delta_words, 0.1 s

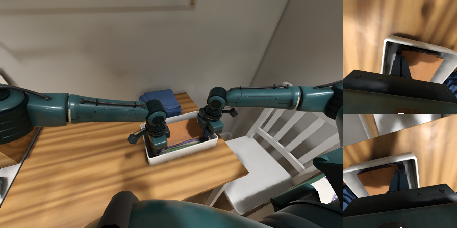R 153 466 380, -1 100 6, 32 6 -94, 2. L -54 467 307, -2 100 6, -32 -6 94, 2. Base. Head -18 42. Camera 1297, 0 67 74, 100 0 0

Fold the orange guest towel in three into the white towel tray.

R right 0 close 2 L away 1 close 2 B500500500
